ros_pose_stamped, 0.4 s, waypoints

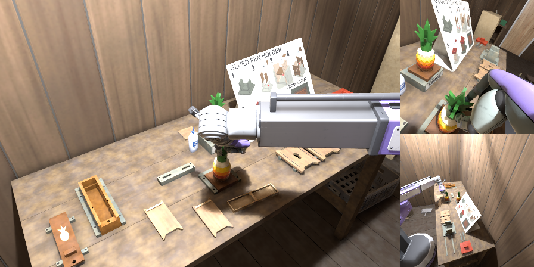R 449 545 147, 27 11 -95, 34 -94 -1, 6, tips 15 30 122, 15 66 123, 7 36 86, -9 32 78, -18 32 70. Base. Camera -199 818 756, 75 -23 -62, -29 -96 -1
pose: {position: {x: 0.4487, y: 0.5450, z: 0.1469}, orientation: {x: -0.974, y: -0.172, z: -0.147, w: 0.032}}
gripper: {position: 0.0063}
thumb: {thumb_x: 0.0154, thumb_y: 0.0297, thumb_z: 0.1221}
index: {index_x: 0.0152, index_y: 0.0659, index_z: 0.1227}
middle: {middle_x: 0.0067, middle_y: 0.0362, middle_z: 0.0865}
ring: {ring_x: -0.0086, ring_y: 0.0316, ring_z: 0.0780}
little: {little_x: -0.0180, little_y: 0.0320, little_z: 0.0697}
base: {forward: 0.0000, left: 0.0000, turn_left: 0.000}

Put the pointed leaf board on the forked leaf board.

pose: {position: {x: 0.4332, y: 0.5289, z: 0.2069}, orientation: {x: -0.974, y: -0.172, z: -0.147, w: 0.032}}
gripper: {position: 0.0099}
thumb: {thumb_x: 0.0154, thumb_y: 0.0267, thumb_z: 0.1221}
index: {index_x: 0.0152, index_y: 0.0679, index_z: 0.1227}
middle: {middle_x: 0.0066, middle_y: 0.0359, middle_z: 0.0861}
ring: {ring_x: -0.0086, ring_y: 0.0315, ring_z: 0.0776}
little: {little_x: -0.0179, little_y: 0.0322, little_z: 0.0705}
base: {forward: 0.0001, left: -0.0003, turn_left: 0.000}
